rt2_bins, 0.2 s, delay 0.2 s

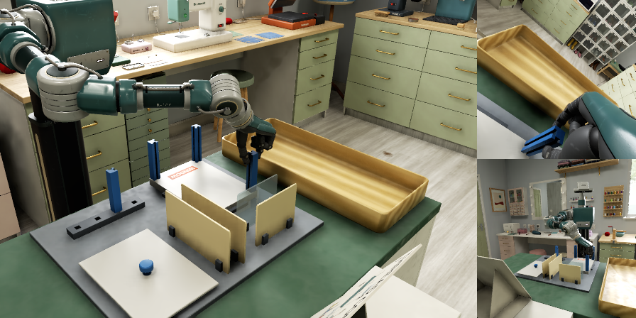R 614 121 131, 1 4 -100, 9 100 4, 14, tips 16 28 124, 16 68 126, 7 45 63, -10 43 56, -22 41 51. Base. Camera 1194 -665 650, -55 69 -47, 77 63 3

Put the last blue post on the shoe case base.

0 111 104 138 128 128 128 178 128 128 128 128 128 128 128 128 131 128 126 131 128 127 131 128 128 128
